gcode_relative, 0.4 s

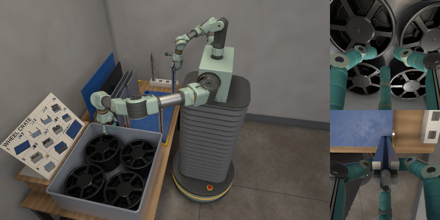R 345 -363 964, 17 1 -99, -43 -90 -8, 18, tips 0 -20 145, 18 12 145, -7 5 143. L 584 356 948, 0 0 -100, -76 -65 0, 29, tips 0 23 146, 20 -11 147, -20 -11 147. Base. Camera 8 1088 1892, 21 -70 -68, -96 -26 -3

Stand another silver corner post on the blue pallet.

T1 G91 G1 X0.8 Y-0.3 Z-9.8 A0.0 B0.2 C0.2 S2.6
T1 M100 (thumb) 0.5 1.2 -1.2
T1 M100 (index) 1.0 -1.1 -1.0
T1 M100 (middle) -1.0 1.0 2.0
T2 G91 G1 X0.0 Y0.0 Z0.0 A0.0 B0.0 C0.0 S30.0
